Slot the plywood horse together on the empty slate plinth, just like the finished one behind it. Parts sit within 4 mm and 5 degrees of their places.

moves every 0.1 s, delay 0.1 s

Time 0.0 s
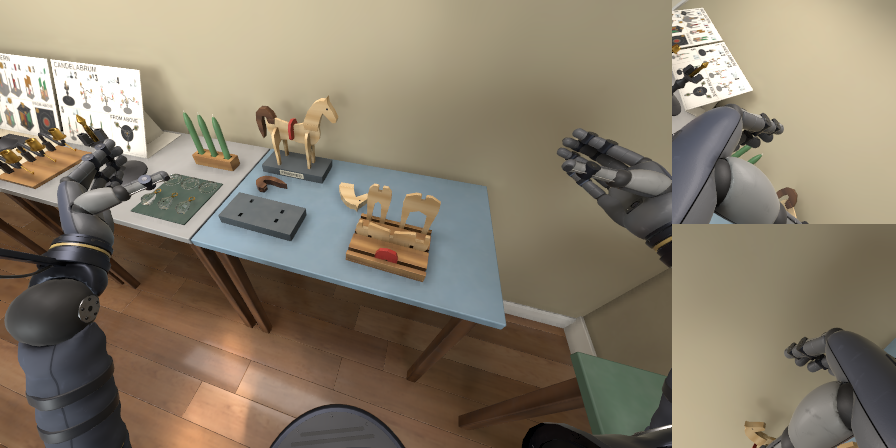C547 R586548334422485561561509579096t515488623i521606624m504606625r487607622l472604602e604619237 L422555335550485585587513452096t515512623i521394624m504394625r487393622l472396602e423630233

hold
R500498500 L500498500
R500493500e500493500 L500493500e500493500
R500485500e499485499 L500485500e500485499
R500479500e500479500 L500479500e500479500
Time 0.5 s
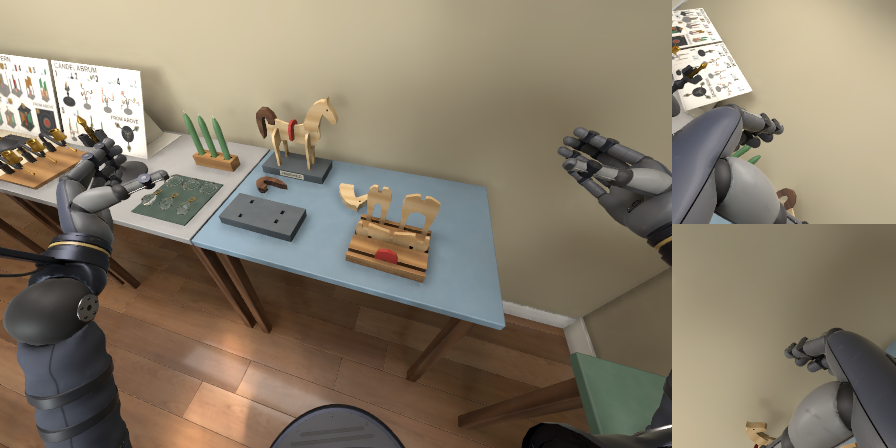C547 R586547334422485561561509579096t515488623i521606624m504606625r487607622l472604602e604620237 L421555335550484585587512452096t515512623i521394624m504394625r487393622l472396602e423631234

R500475499e503477502 L500474499e499478504
R500475500e503477503 L500475500e499478505
R500477500e501478501 L500478500e499479501
R500478500e501479501 L500479500e499479501
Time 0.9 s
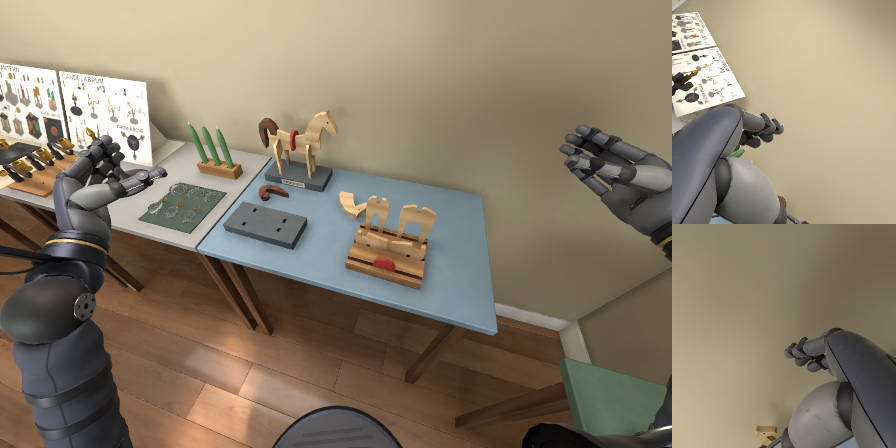C547 R586546334422485561561509579096t515488623i521606624m504606625r487607622l472604602e605619238 L421554335550485585587512452096t515512623i521394624m504394625r487393622l472396602e422631235

R500480500e500480500 L500480499e500480500
R500481500e499481499 L500480500e501480499
R500480500e499480499 L500480500e501479499
R500479500e500479500 L500479500e500479500
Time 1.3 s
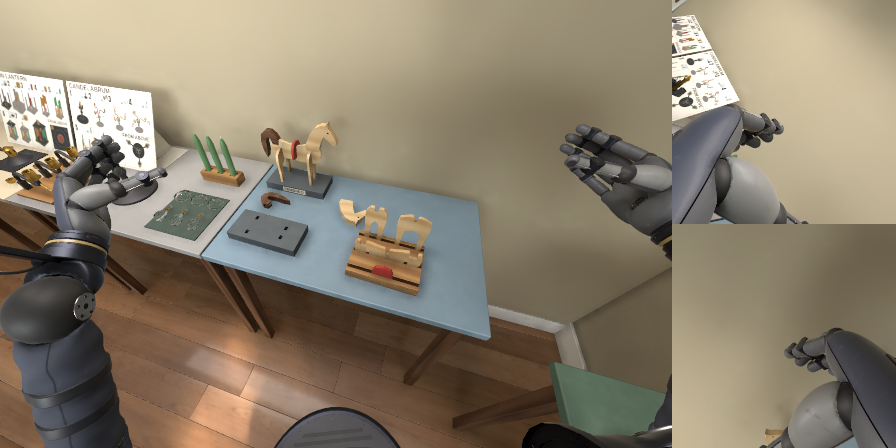C547 R586546334422485561561509579096t515488623i521606624m504606625r487607622l472604602e605619239 L422554335550484585587513452096t515512623i521394624m504394625r487393622l472396602e422631235

R500479500e500479500 L500479500e500479500
R500479500e499479500 L500479500e500479500
R500482500e497481498 L500482500e501479496
R500488500e495485495 L500489500e503483492
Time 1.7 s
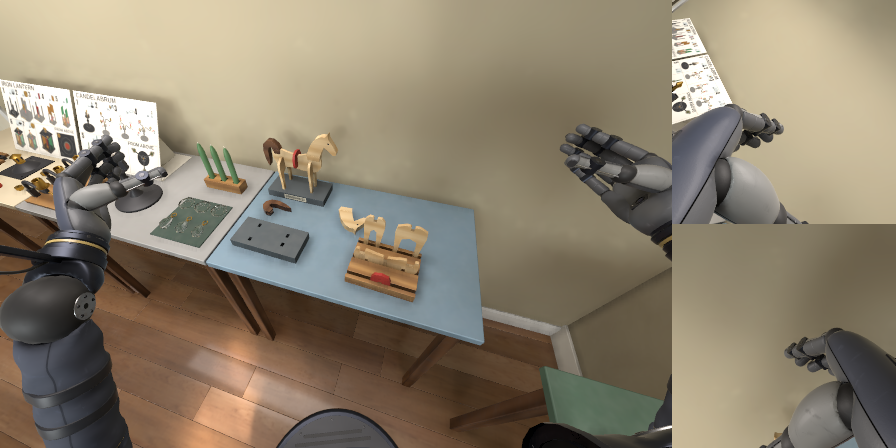C547 R586546334422485561561509579096t515488623i521606624m504606625r487607622l472604602e605619239 L422554335550484585587513452096t515512623i521394624m504394625r487393622l472396602e422631235

L500496500
hold
hold
hold
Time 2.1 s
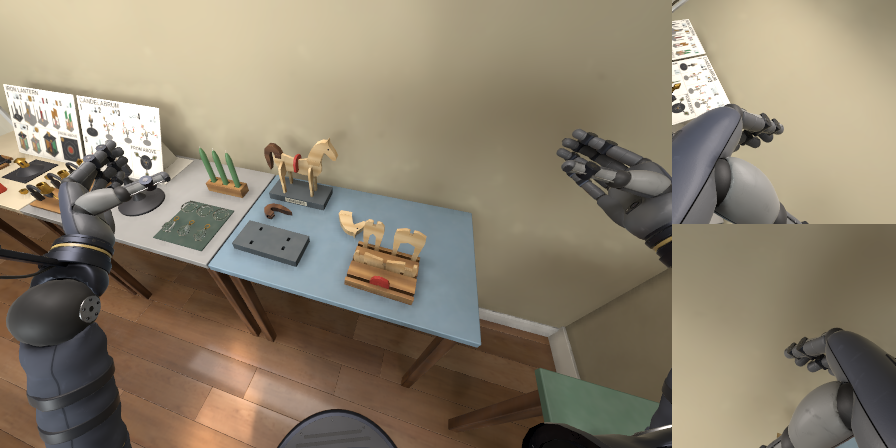C547 R586548334422485561561509579096t515488623i521606624m504606625r487607622l472604602e604619237 L422556335550485585587512452096t515512623i521394624m504394625r487393622l472396602e423630233

hold
L505504507498503500500t500495501i500504501m500505500r500505500l500503502
L512511517496506501500t500489501i500512501m500512500r500512500l500509505
L520520528494509502500t500488501i500513501m500512500r500512500
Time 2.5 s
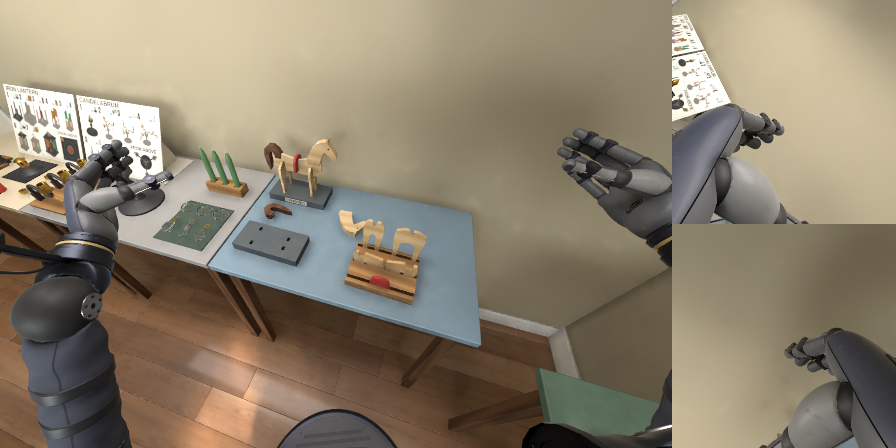C547 R586548334422485561561509579096t515488623i521606624m504606625r487607622l472604602e604619238 L423557338552486584585512449096t515509624i521398625m504397625r488397622l472398603e422630234

L526525536493511502500t500488500i500511500m500512500r500512500l501509504
L532528539492514503500t500488500i500511500m500512500r500512500l501510503
L536528538491515504500t500488500i500511500m500512500r500512500l500510502
L539528535492515504500t500488500i500511500m500512500r500512500l500512501
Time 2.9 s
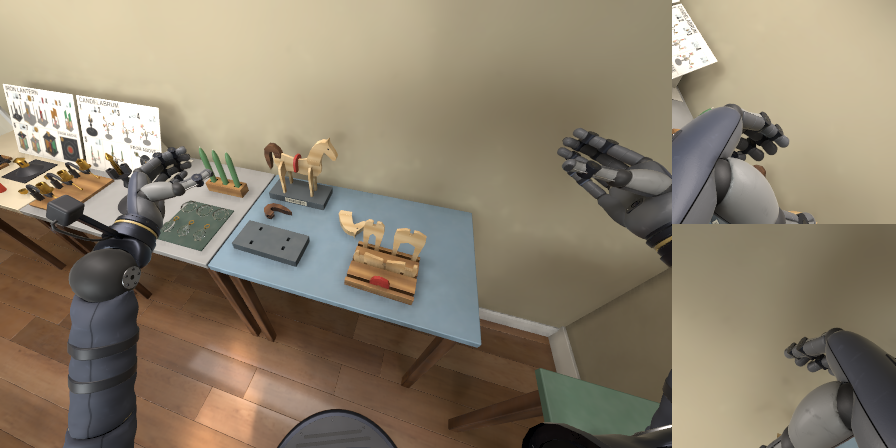C547 R586548334422485561561509579096t515488623i521606624m504606625r487607622l472604602e604619237 L436568352567497575574508434063t515492624i521415626m504414625r488414622l473411609e417628240

L542528533493516504500t500489500i500512500m500512500r500512500l500512500
L544527531493517505500t500490500i500512500m500512500r500512500l500511500e482484529
R500500500 L546526528493517506500t500491500i500506500m500505500r500505500l500504500e483482532
L548526525494517507500t500498500i500504500m500504500r500504500l500504500
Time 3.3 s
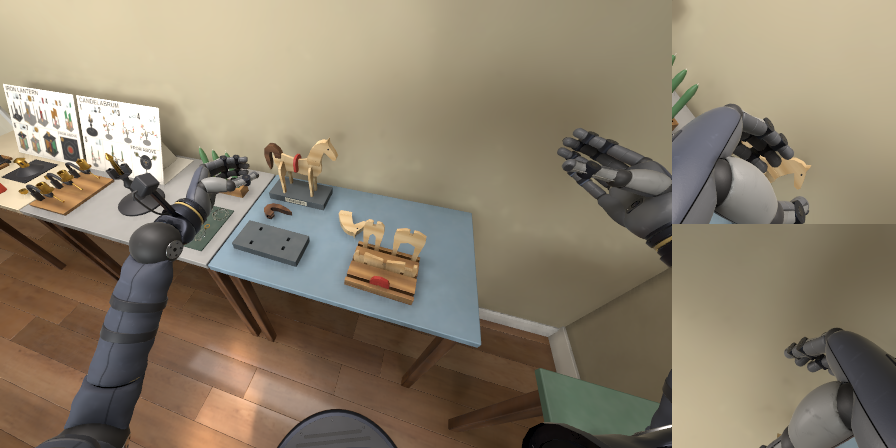C547 R586548334422485561561509579096t515488623i521606624m504606625r487607622l472604602e604619237 L454580366582508556556505417035t515479625i521429626m504429625r488429622l472426609e411623252

L550527522495518507500t500497500
L551527519496519508500t500495499i500505499m500503499
L552527517496519509500t500498500i500501500m500501500
L552528514497520509500i500499500
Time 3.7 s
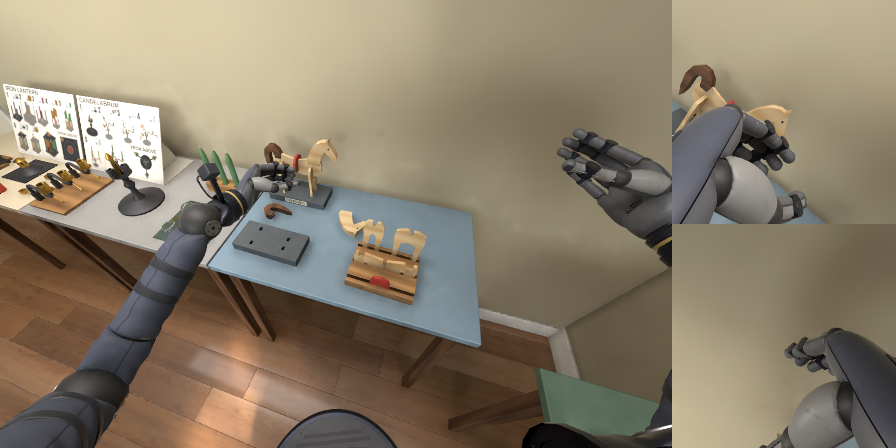C547 R586548334422485561561509579096t515488623i521606624m504606625r487607622l472604602e604619237 L476593375592521532532503405026t515474624i521434625m504432625r488431622l472429609e407615267

L552530512497521510500
L550533510498521512500
L548535509499522513500
L542539509500523515500
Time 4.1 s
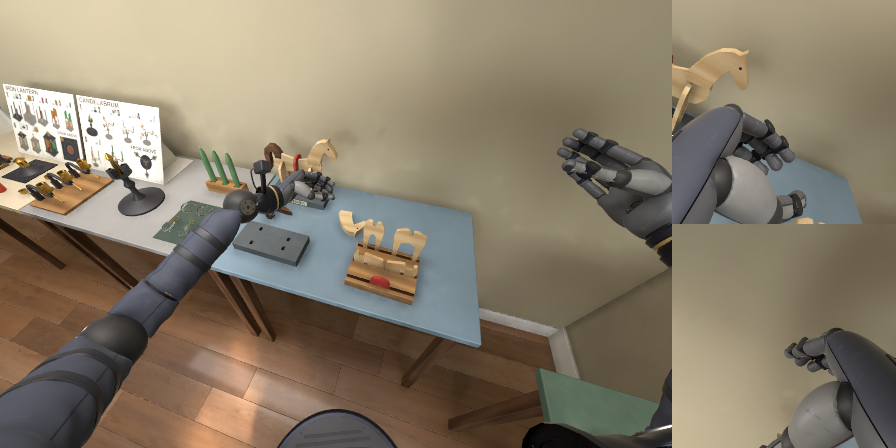C547 R586548334422485561561509579096t515488623i521606624m504606625r487607622l472604602e604619237 L498607379593536502501502400028t515475625i521432626m504432625r488431622l472429609e412606283

L535540509501522515500
L527536506502518513500
L520529503502512510500
L511519501502506507500
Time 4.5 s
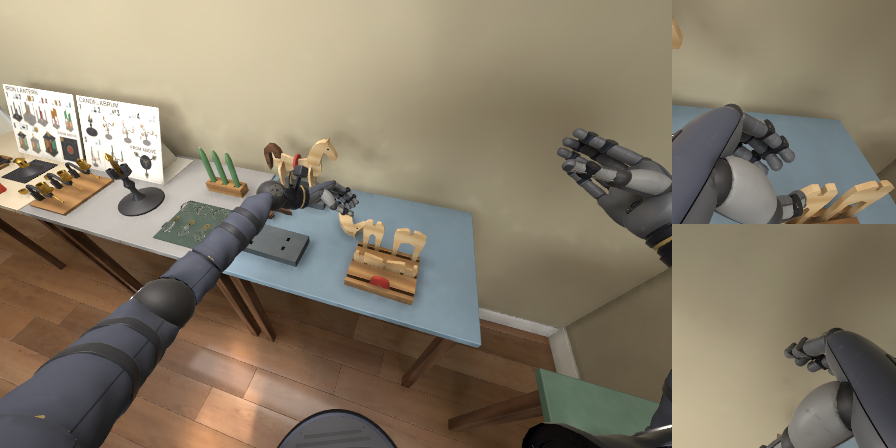C547 R586548334422485561561509579096t515488623i521606624m504606625r487607622l472604602e603619237 L511624381581553476472500404028t515475625i521432626m504432625r488431622l472429609e429600296

L505509500
L501504500
L501501500500500500500
hold
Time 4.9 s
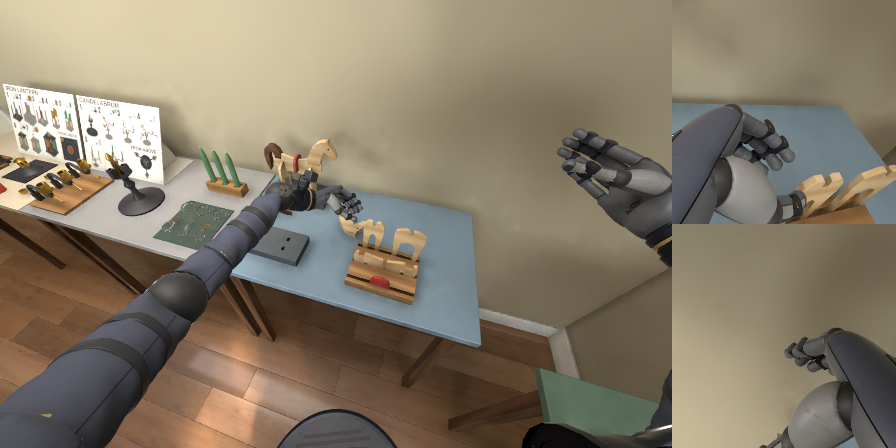C547 R586548334422485561561509579096t515488623i521606624m504606625r487607622l472604602e604619237 L513628381578557474469500405028t515475625i521432626m504432625r488431622l472429609e434598299

hold
L505504498
L510508496
L516512494
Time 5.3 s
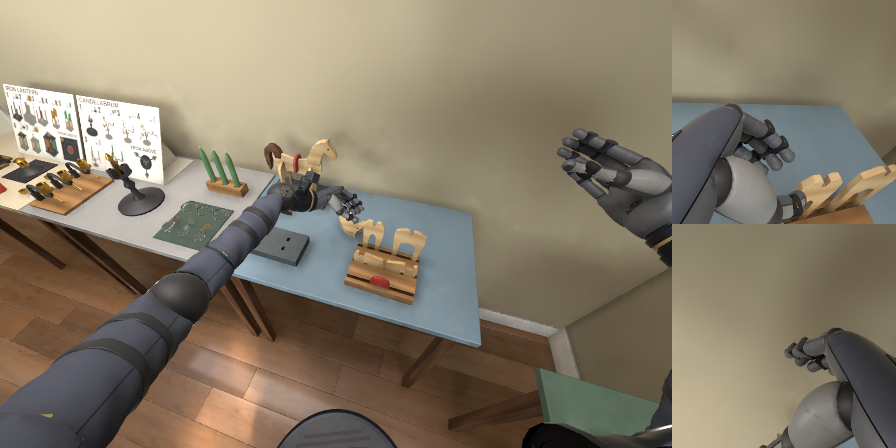C547 R586548334422485561561509579096t515488623i521606624m504606625r487607622l472604602e604619237 L515629381578557474468500405028t515475625i521432626m504432625r488431622l472429609e435598299

L519514493
L519514493
L516512494
L513510495
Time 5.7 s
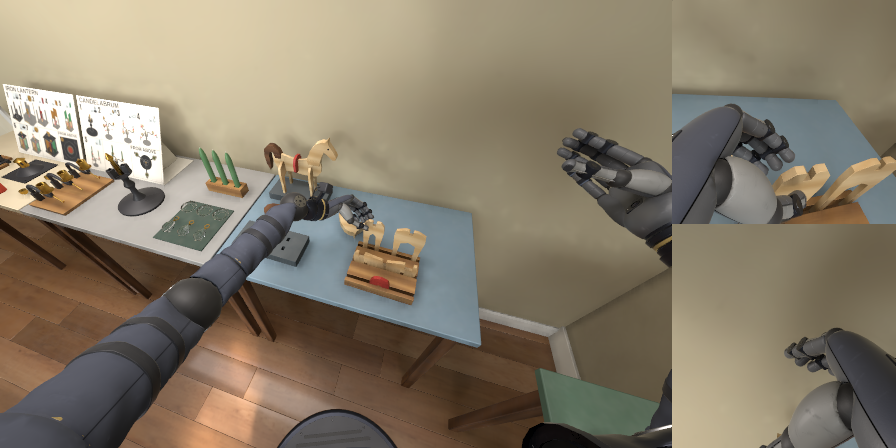C547 R586548334422485561561509579096t515488623i521606624m504606625r487607622l472604602e603619237 L522634378578557474468500405028t515475625i521432626m504432625r488431622l472429609e440601297

L511509496
L508506497
L505503499
L501501500
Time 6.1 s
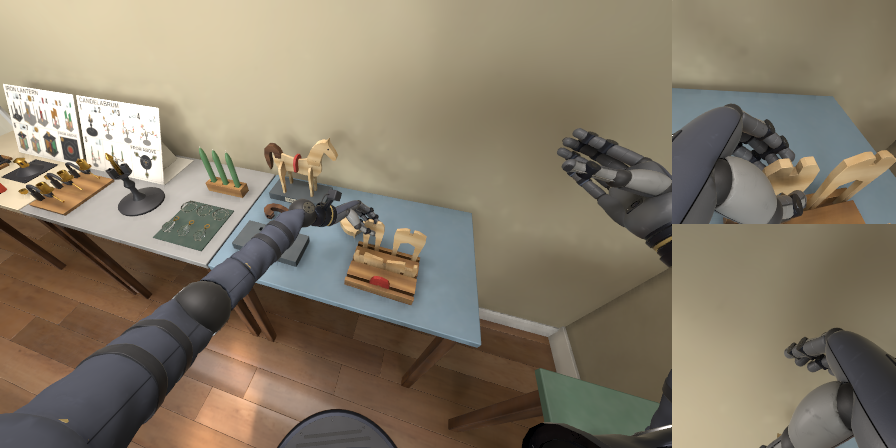C547 R586548334422485561561509579096t515488623i521606624m504606625r487607622l472604602e604619237 L527638377578557474468500405028t515475625i521432626m504432625r488431622l472429609e444602297

hold
hold
hold
Lt501492500i500504500m500505500r500505500l500501500
Lt500491500i501506500m499505501r499505501
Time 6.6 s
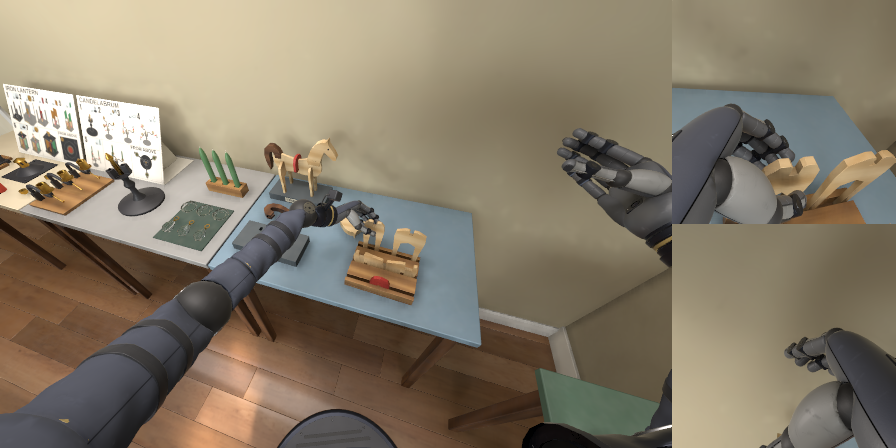C547 R586548334422485561561509579096t515488623i521606624m504606625r487607622l472604602e604619237 L527638377578557474468500405027t515474625i521432626m504432625r488431622l472429609e444602297

Lt501490500i501506500m499505501r499505501
Lt501490499i500507499m500506500r500506500
Li499508498m501507498r501505499
Li499508498m501507498
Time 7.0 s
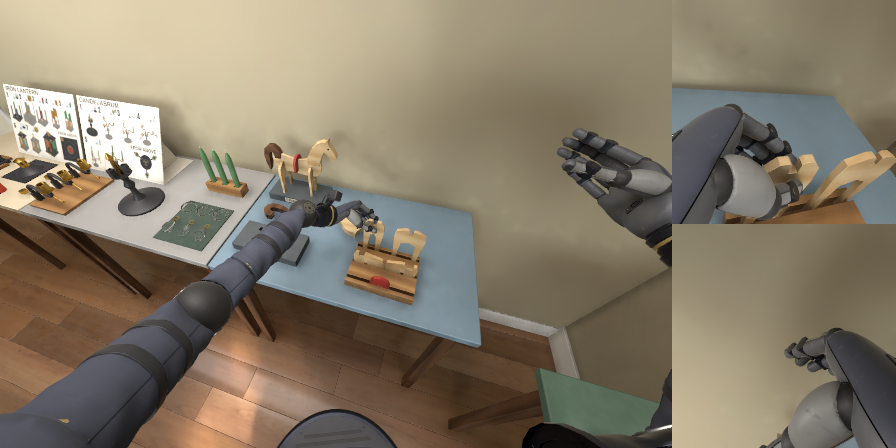C547 R586548334422485561561509579096t515488623i521606624m504606625r487607622l472604602e604619237 L527638377578557474469500405007t516462624i522440625m504440626r487439622l472430609e444602297

Lt500494499i500509497m500507498
Lt500490497m500507498
Lt500485496
Lt500483495
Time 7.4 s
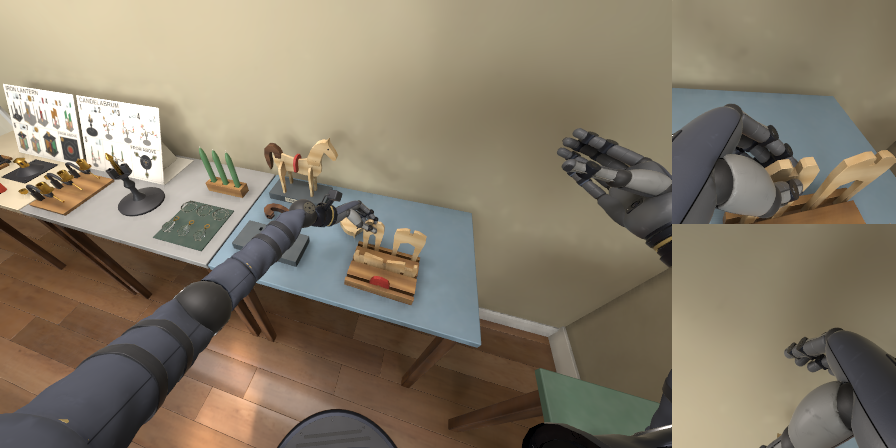C547 R586548334422485561561509579096t515488623i521606624m504606625r487607622l472604602e604619237 L527638377578557474468500405005t516463625i522444624m504443626r488441622l472430609e444602297

Lt500482494
Lt499483494
hold
L500495500
L500489500
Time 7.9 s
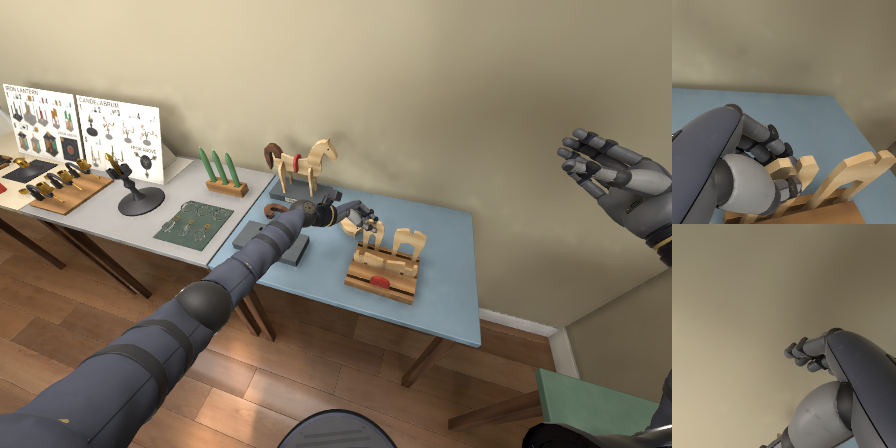C547 R586548334422485561561509579096t515488623i521606624m504606625r487607622l472604602e604619237 L527638377578557474468500405004t516461625i522442625m504442626r488441622l472430609e444602297

L500481500
L499475500500500501500
L493474500498498503500
L483477500496496505500
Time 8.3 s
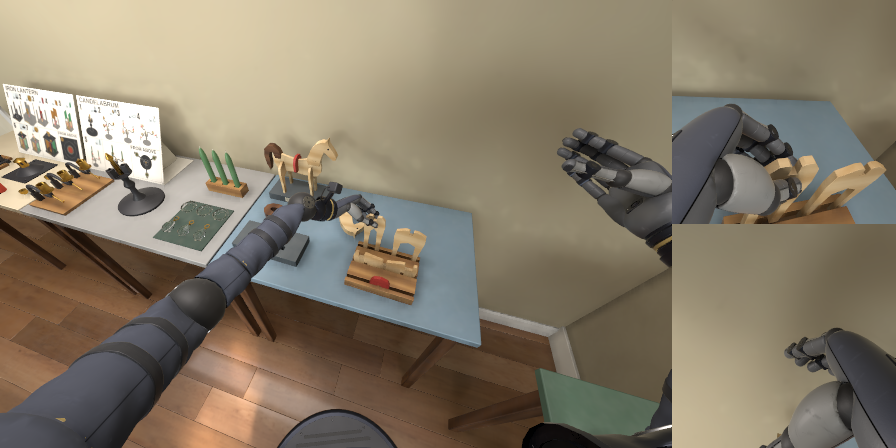C547 R586548334422485561561509579096t515488623i521606624m504606625r487607622l472604602e604619237 L527631377578558474469500405004t515461625i522442625m504442626r488441622l472430609e441600298

L468484501493491508500
L455489502490484512500
L446493502490477514500e454486497
L444495501492472513500e457488493
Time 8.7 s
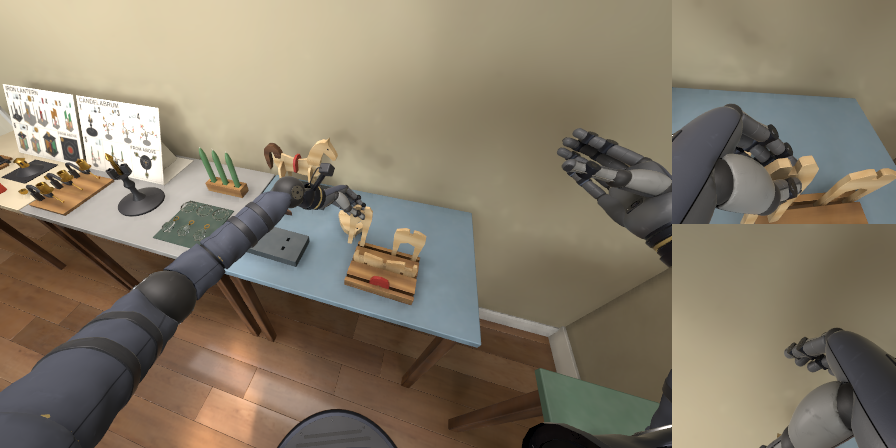C547 R586548334422485561561509579096t515488623i521606624m504606625r487607622l472604602e603619237 L514624377573565479483487402004t515461625i522442625m504442626r488441622l472430609e427596298

L446497500495469511500
L451497500499467509500
L454498499503465506500
L457498499506465503500
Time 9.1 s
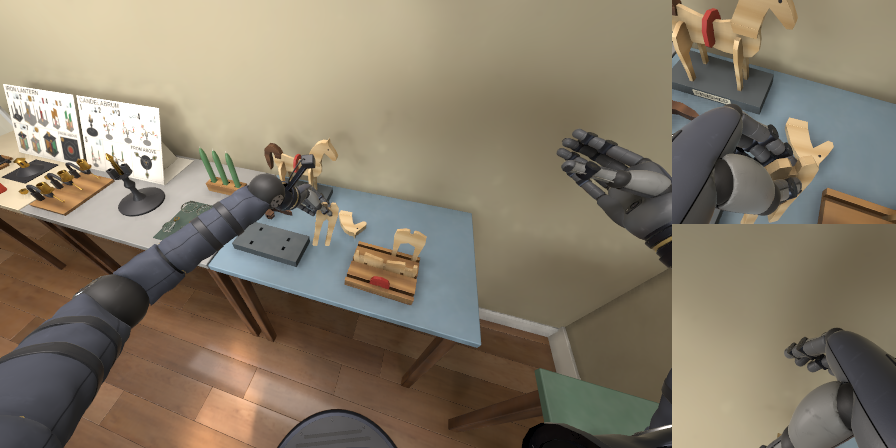C547 R586548334422485561561509579096t515488623i521606624m504606625r487607622l472604602e604619237 L491623378565576505529481406004t515461625i522442625m504442626r488441622l472430609e412594294

L460500499509465501500
L462500499511466499500
L465501498514467498500e503520484
L468502498515469497500e506519486
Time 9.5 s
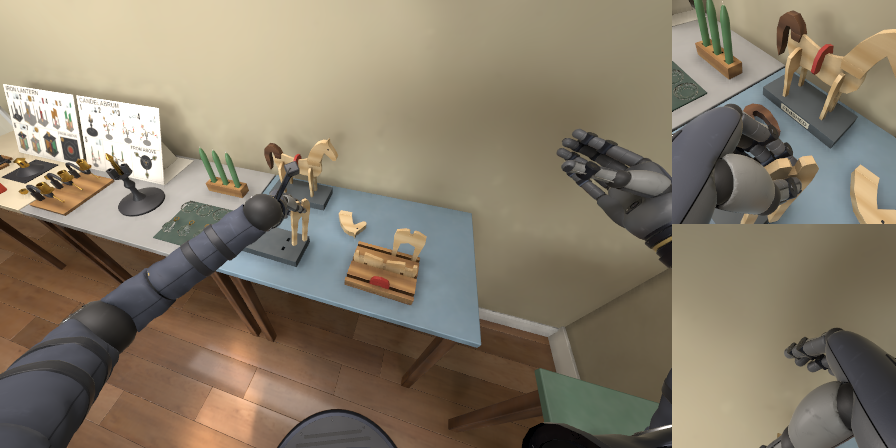C547 R586548334422485561561509579096t515488623i521606624m504606625r487607622l472604602e604619237 L473622379551574545572492431004t515461625i522442625m504442626r488441622l472430609e409601286

L474507499514474497500e509518487
L480512500511480497500e511516489
L488517500507487498500e509513492
L494518500504493499500e506509494
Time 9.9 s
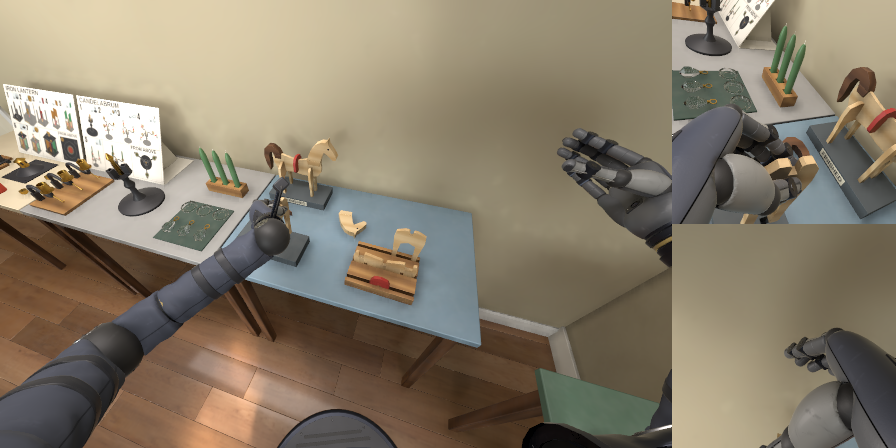C547 R586548334422485561561509579096t515488623i521606624m504606625r487607622l472604602e604619237 L460623380530560574593500463004t515461625i522442625m504442626r488441622l472430609e411608280

L498513500
L500508499
hold
hold
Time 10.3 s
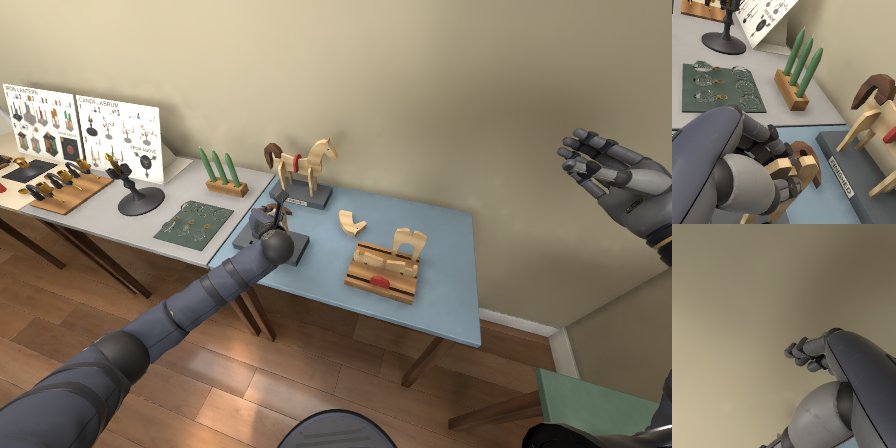C547 R586548334422485561561509579096t515488623i521606624m504606625r487607622l472604602e604619237 L458628380526557578595501468004t515461625i522442625m504442626r488441622l472430609e413611279

hold
L500501500499500500500
L500503500
L500504500499500501500
L500505500
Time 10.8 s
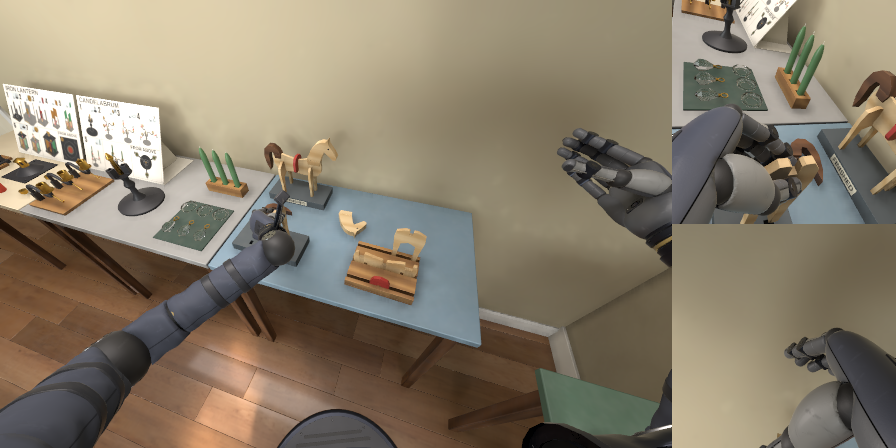C547 R586548334422485561561509579096t515488623i521606624m504606625r487607622l472604602e604619237 L458629380526557578595500468004t515461625i522442625m504442626r488441622l472430609e413611279

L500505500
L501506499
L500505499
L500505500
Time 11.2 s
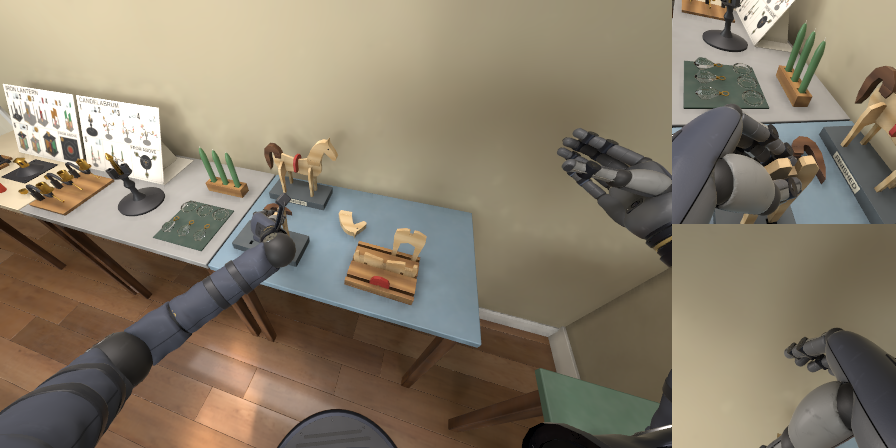C547 R586548334422485561561509579096t515488623i521606624m504606625r487607622l472604602e604619237 L458632379525558577595501468004t515461625i522442625m504442626r488441622l472430609e414611278

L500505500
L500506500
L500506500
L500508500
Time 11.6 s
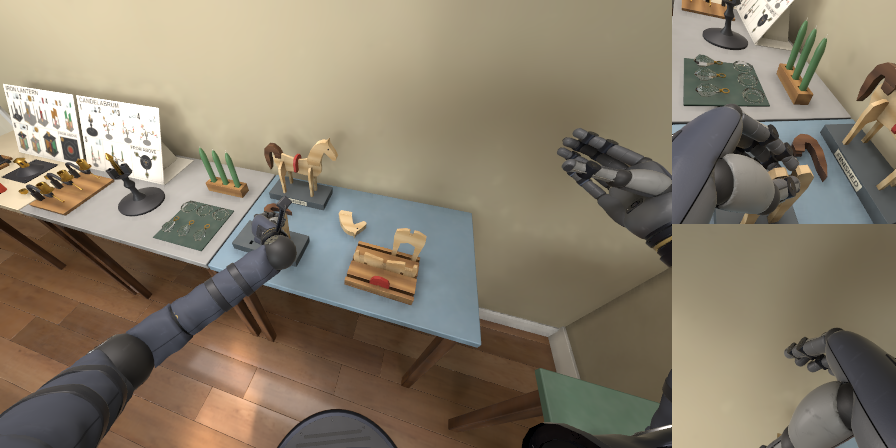C547 R586548334422485561561509579096t515488623i521606624m504606625r487607622l472604602e604619237 L458633380525558578595501468002t515460625i522443625m504442626r488441622l472430609e414612278

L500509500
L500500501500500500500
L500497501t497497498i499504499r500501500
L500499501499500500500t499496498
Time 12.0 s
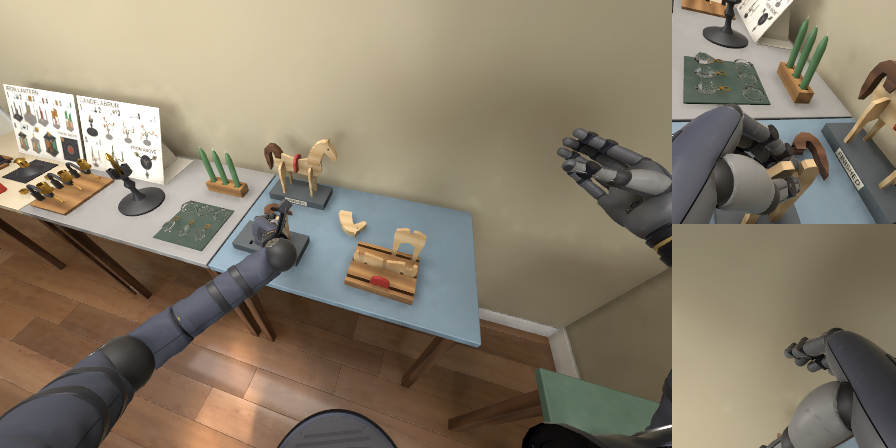C547 R586548334422485561561509579096t515488623i521606624m504606625r487607622l472604602e604619237 L458634380525557578595501468003t514460625i522444624m504441627r488441622l472430609e414613277

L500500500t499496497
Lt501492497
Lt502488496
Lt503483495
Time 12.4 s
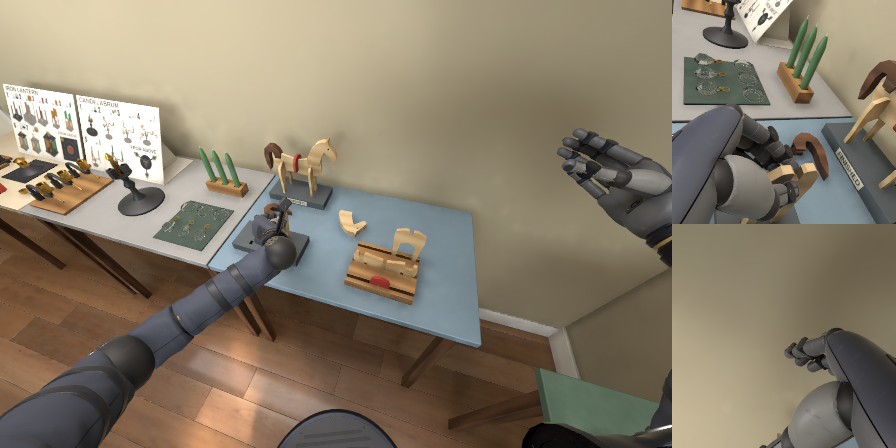C547 R586548334422485561561509579096t515488623i521606624m504606625r487607622l472604602e604619237 L458634380525558577595501468004t512463624i521445624m504443626r488441622l472430609e414612277

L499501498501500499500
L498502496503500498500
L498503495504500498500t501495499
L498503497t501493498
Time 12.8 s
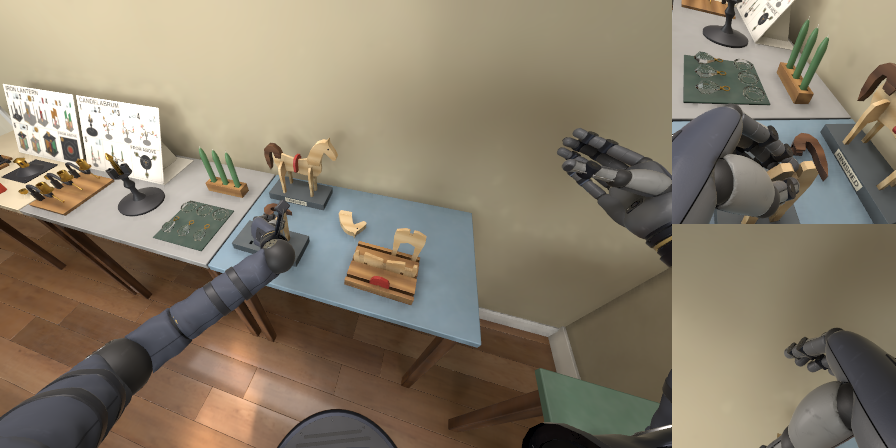C547 R586548334422485561561509579096t515488623i521606624m504606625r487607622l472604602e604619237 L458634379526555579595500468003t513461624i522444624m504442626r488441622l472430609e414613276

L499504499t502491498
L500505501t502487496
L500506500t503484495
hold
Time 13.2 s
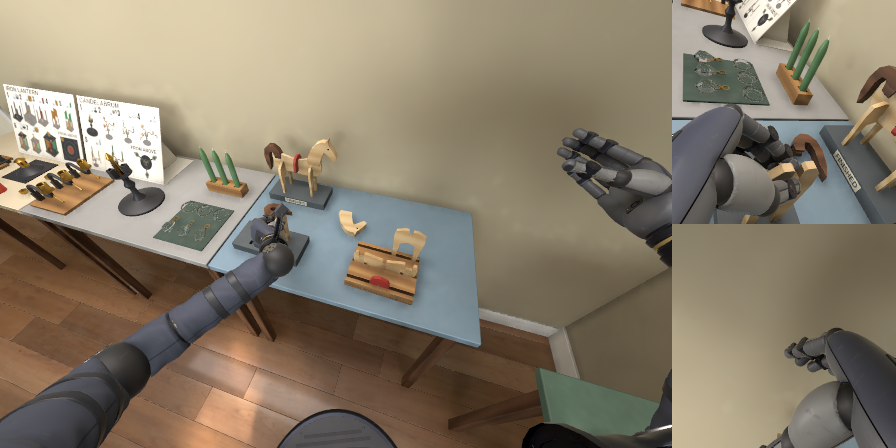C547 R586548334422485561561509579096t515488623i521606624m504606625r487607622l472604602e604619238 L458635378527554580595500468003t514461625i522444624m504442626r488441622l472430609e413614275

hold
Lt499498499m500506498
Lt500499500i500502500m500503499
L499504500t500500499i500499500m500499500r500499500
L498501497t500500499i500497500m500497500r500498500l500498500
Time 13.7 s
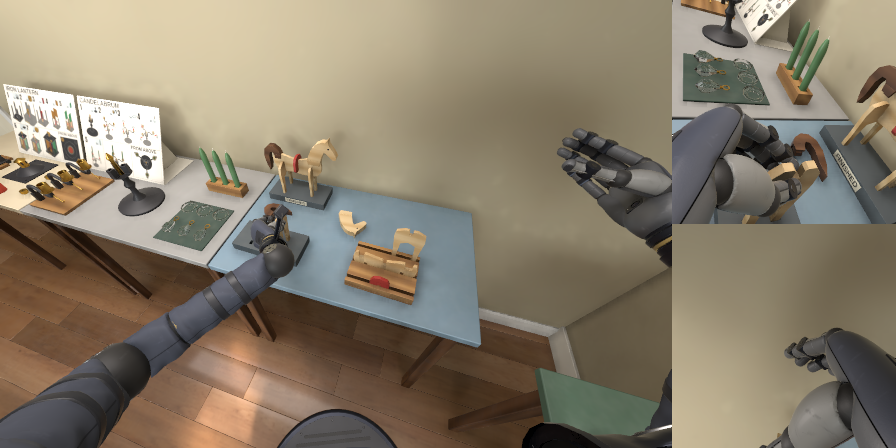C547 R586548334422485561561509579096t515488623i521606624m504606625r487607622l472604602e604619238 L458635378527554580595500468005t515463625i522444625m503443626r488441622l472430609e413614275

L496494491t500501499i500497499m500496500r500496500l500496500
L495488485t500503500i500497500m500496500r500495500l500495500
L495483479499501500500t500511500i500490501m500491500r500490500l500491500e484496492
L496481476497503501500i499490501m500493499r500493500
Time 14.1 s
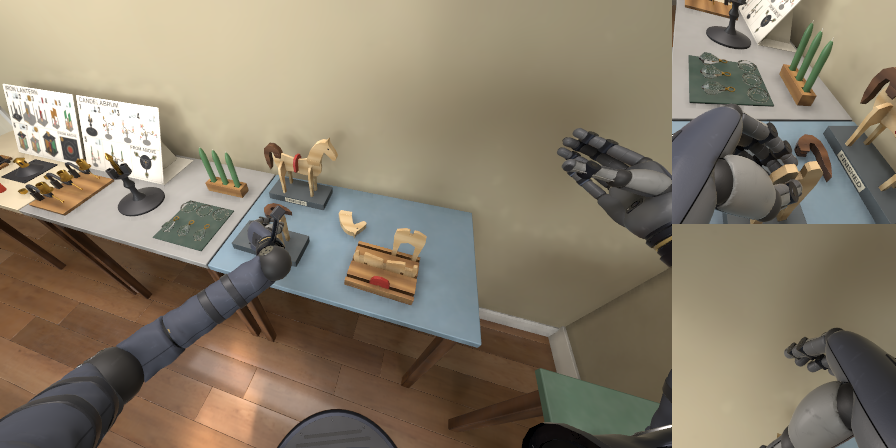C547 R586548334422485561561509579096t515488623i521606624m504606625r487607622l472604602e604619237 L456633374526554580595500468011t515465624i522440624m503438626r488437622l472426609e411614272

L506482481492508503500i499495500r500497500l500498500
L518487489486514504500l500503500
L531491499481520505500i500501500l500506500
L540495506479525505500l500506500e508481531
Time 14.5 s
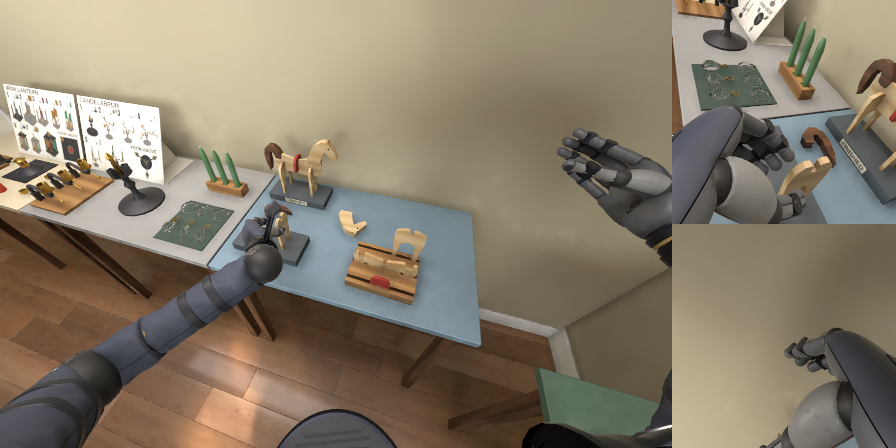C547 R586548334422485561561508579096t515488623i521606624m504606625r487607622l472604602e604619238 L459627366533564569591499458028t515474624i521431625m503431625r488431622l472421610e406611273

L545497509480528504500l500506500e511478534
L547498509482531502500
L549499509485533499500
L550499509489534495500
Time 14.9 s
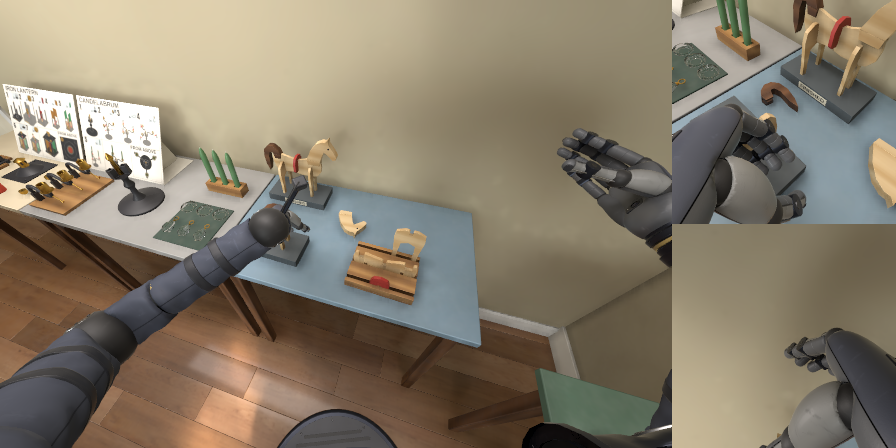C547 R586548334422485561561509579096t515488623i521606624m504606625r487607622l472604602e604619237 L478626368549581531567487427028t515474624i521432625m503431625r488431622l472429610e410603285

L552499509494534492500
L554500509498534489500
L556501509503533486500
L557501509508530484500
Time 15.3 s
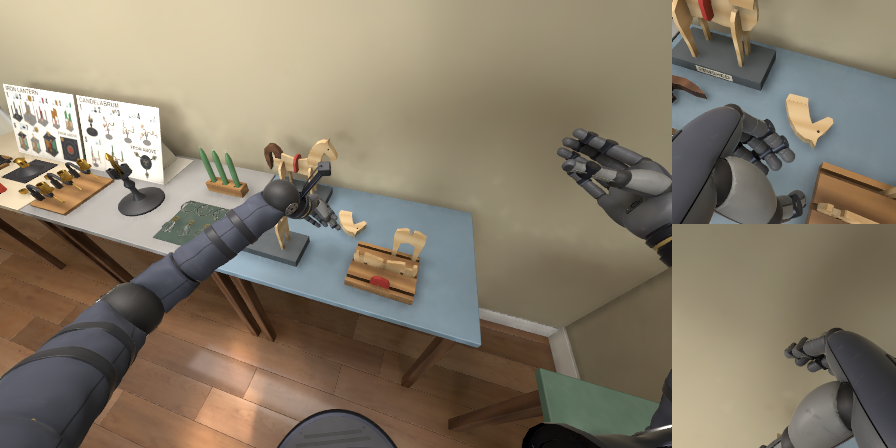C547 R586548334422485561561509579096t515488623i521606624m504606625r487607622l472604602e604619237 L501626371563577493522473406028t515474624i521432625m503431625r488431622l472429610e419598295

L558502507512526482500
L557503506513522482500
L550507503512515485500
L540509500509508489500e534506498
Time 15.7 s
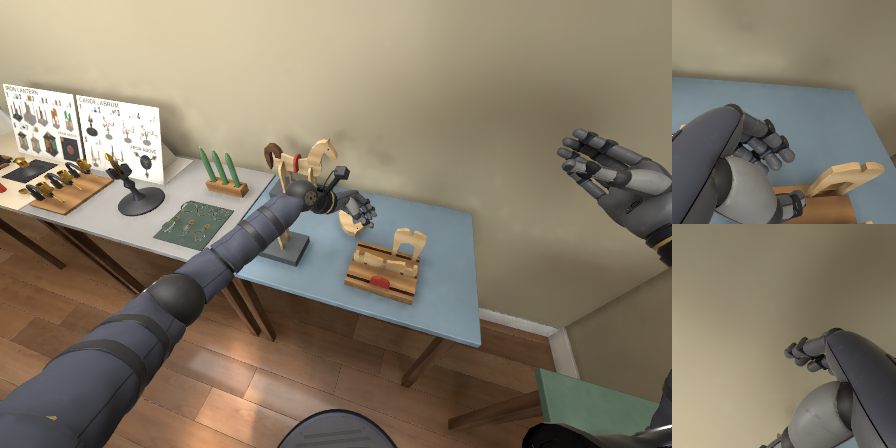C547 R586548334422485561561509579096t515488623i521606624m504606625r487607622l472604602e604619237 L526625373574563475477488403028t515474624i521432625m503431625r488431622l472429610e436599298

L524508498505504493500e519503499
L511505499e508500500
L503503500e502499500
hold
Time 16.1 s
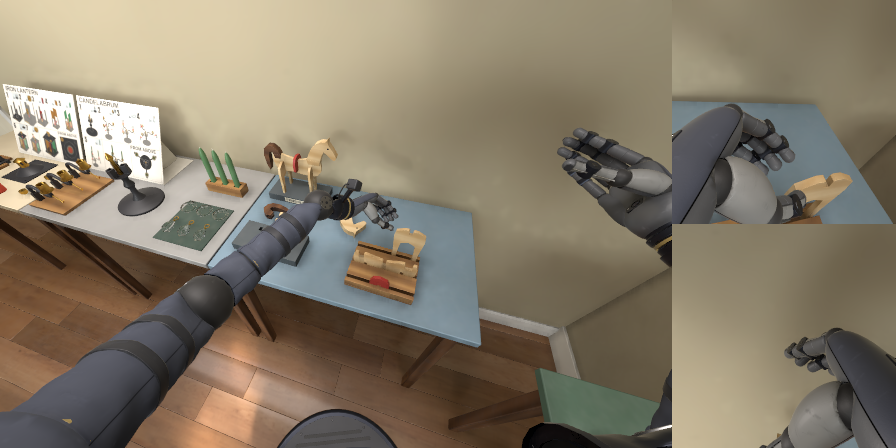C547 R586548334422485561561509579096t515488623i521606624m504606625r487607622l472604602e604619237 L538628373578557474468499405028t515474624i521432625m503431625r488431622l472429610e445600298

hold
hold
L505504497501500500500e501499501
L511508495e503497502
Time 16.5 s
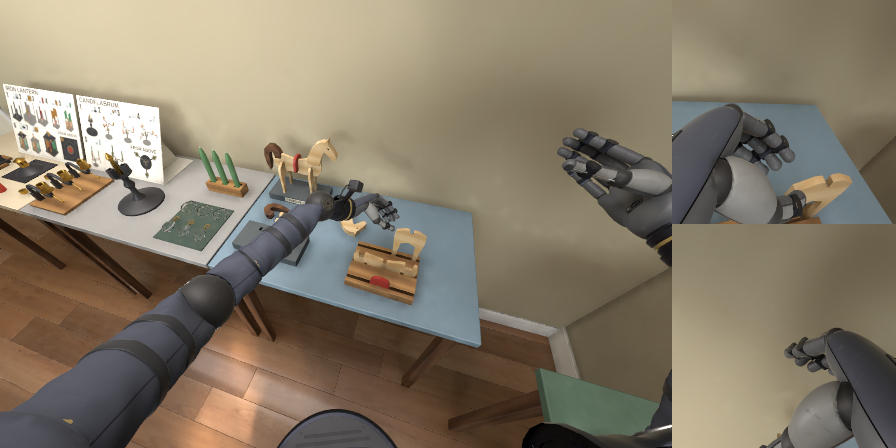C547 R586548334422485561561509579096t515488623i521606624m504606625r487607622l472604602e604619237 L538628373578557474469500405028t515474624i521432625m503431625r488431622l472429610e446600298

L516512494e507496502
L519514493e511497502
L518514493e512497502
L516511494e511496502
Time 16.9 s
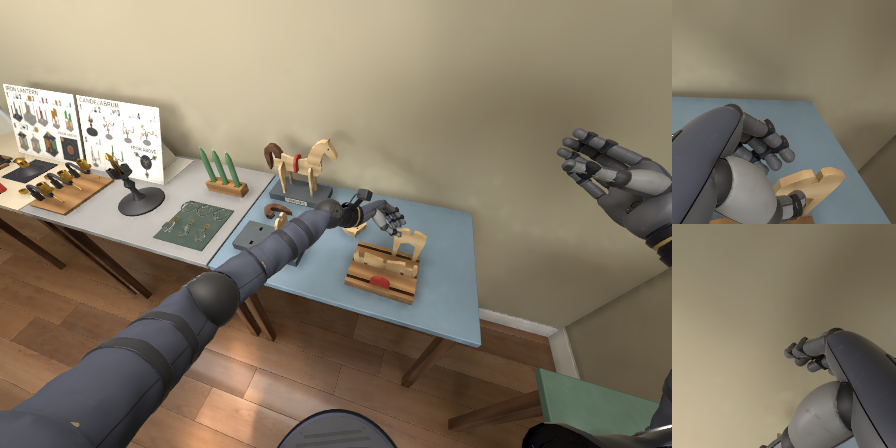C547 R586548334422485561561509579096t515488623i521606624m504606625r487607622l472604602e604619237 L545633371578557474468500405028t515474624i521432625m503431625r488431622l472429610e448598299

L513510496e510496502
L511509496e509496502
L508506497e506496502
L504503499
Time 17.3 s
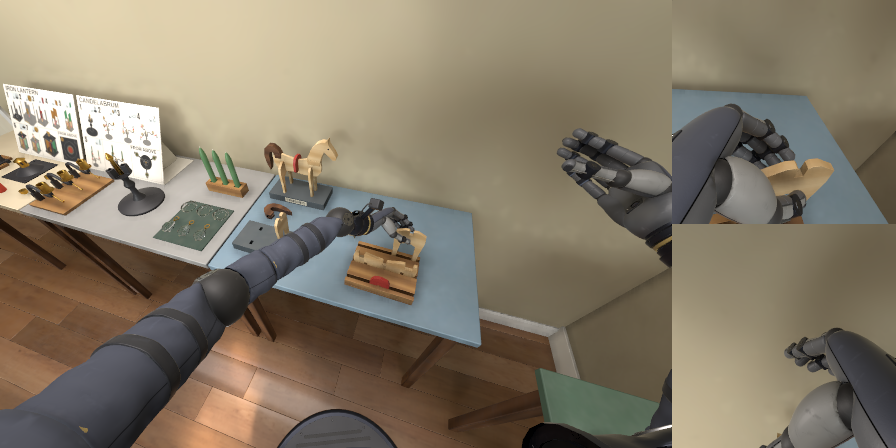C547 R586548334422485561561509579096t515488623i521606624m504606625r487607622l472604602e604619237 L551637369578557474468500405028t515474624i521432625m503431625r488431622l472429610e453597300

L502501499
hold
hold
hold
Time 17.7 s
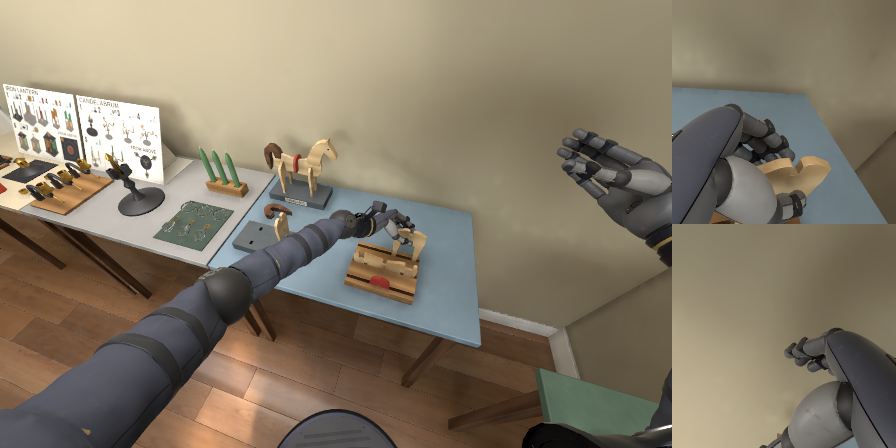C547 R586548334422485561561509579096t515488623i521606624m504606625r487607622l472604602e604619237 L552638369578557474469500405028t515474624i521432625m503431625r488431622l472429610e454596300

Lt501491500i501504500m500505501r499505501l500501500
Li501505500
Lt501490500i500505500m500505501r500506500
Lt501491499i499506499m500506499r501506499
Li499507499m500507499
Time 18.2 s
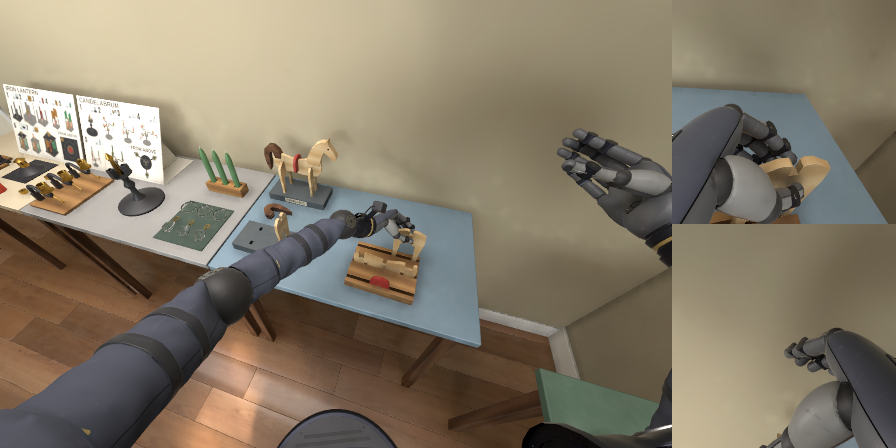C547 R586548334422485561561509579096t515488623i521606624m504606625r487607622l472604602e604619237 L552638369578557474469500405014t516466624i522437625m503436626r487436623l472430610e454596300

Li500507498m501507498
Lt500495499i500507498m501507498
Lt500490498i500507498m501507497
Lt500486496i499507498m500508497
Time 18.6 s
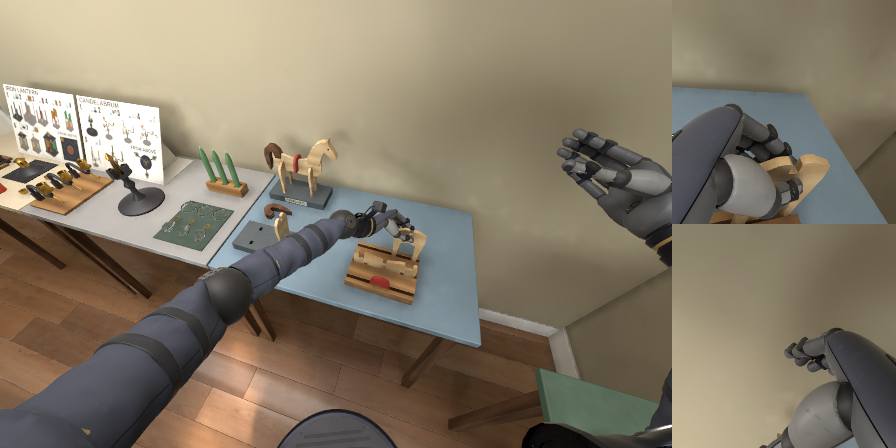C547 R586548334422485561561509579096t515488623i521606624m504606625r487607622l472604602e604619237 L552638369578557474469500405006t516463625i522442624m504442625r488441622l472430610e454596300

Lt500483494m500508496
Lt499482494m500509496
hold
L500499500
L500495500
L500489500e492491507
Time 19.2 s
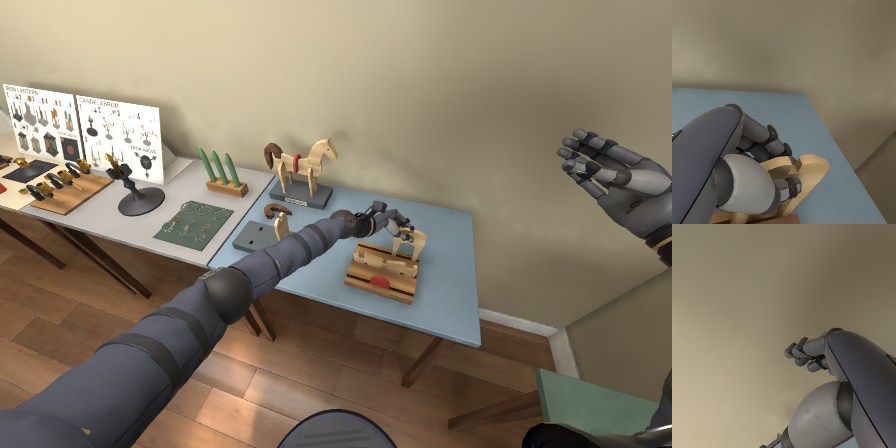C547 R586548334422485561561509579096t515488623i521606624m504606625r487607622l472604602e604619237 L552638369578557474468500405004t515461625i521442625m503443626r488441622l472430610e454596300

L500480500e488486510
L499474500500499501500
L498469500500498501500
L495467500500496501500
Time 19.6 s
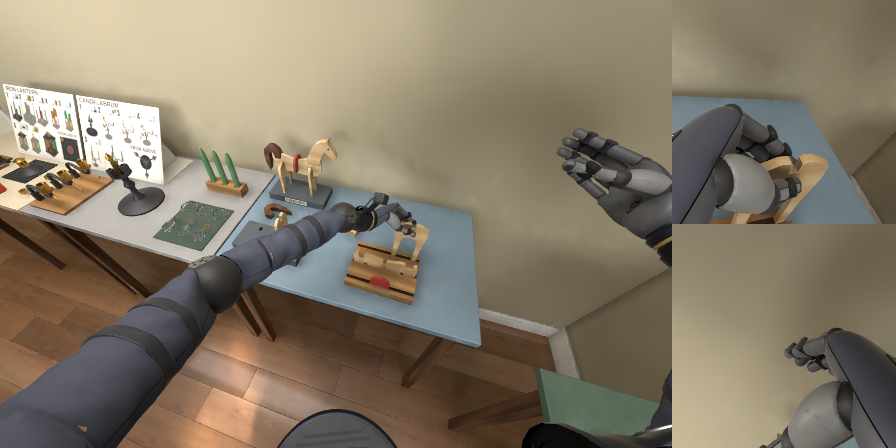C547 R586548334422485561561509579096t515488623i521606624m504606625r487607622l472604602e604619237 L552631369578557475469500405004t515461625i521442625m503443626r488441622l472430610e449591304

L490467504501492501500e476476511
L484469509502488501500e476482507
L476473516502484500500e476495500
L466478526502481500500e478507494
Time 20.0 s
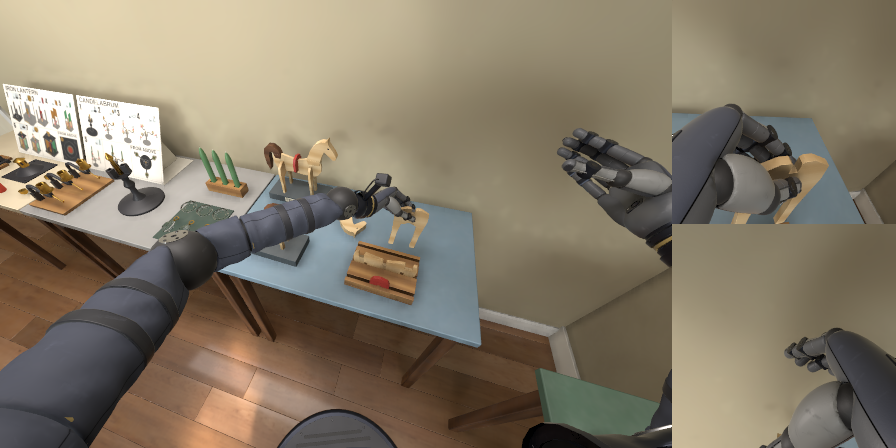C547 R586548334422485561561509579096t515488623i521606624m504606625r487607622l472604602e604619237 L548617371579560485480502402004t515461625i521442625m503443626r488441622l472430610e439581308

L457485532502480500500e481514492
L452492534503480500500e482515491
L450497533503480500500e483515490
L448500530502480499500e484514489
